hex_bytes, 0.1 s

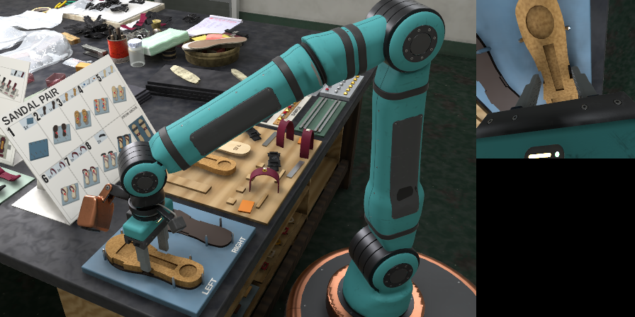R -185 752 765, 0 100 1, -44 1 -90, 57. Camera 805, -1 55 83, 100 1 0

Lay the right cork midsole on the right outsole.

7D175C792800800800722
